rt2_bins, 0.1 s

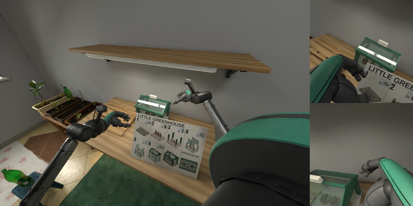R 498 -482 305, 63 34 -69, 50 -87 2, 75, tips 15 2 124, 24 91 126, 7 92 126, -10 40 66, -21 39 60. L 471 -125 303, -14 -76 -64, -98 17 0, 30, tips 15 -24 124, 24 -69 125, 6 -69 125, -10 -40 66, -22 -39 60. Base. Head -31 36. Camera 76 -46 696, 69 -42 -58, -52 -85 0

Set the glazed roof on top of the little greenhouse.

1 128 128 128 128 128 128 55 128 128 128 128 128 128 128 128 128 128 128 128 128 128 128 128 128 128 128 128 128 175 128 128 128 128 128 128 128 128 128 128 128 128 128 128 128 128 128 128 128 128
